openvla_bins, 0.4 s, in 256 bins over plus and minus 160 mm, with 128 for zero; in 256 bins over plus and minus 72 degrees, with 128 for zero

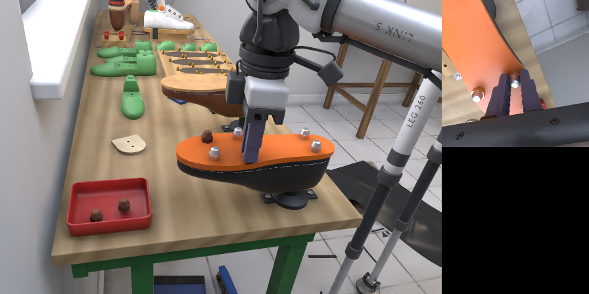R 43 4 508, -11 84 53, 5 53 -85, 15. Camera 395, 10 -84 -53

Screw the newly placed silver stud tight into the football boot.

128 128 128 125 150 142 58
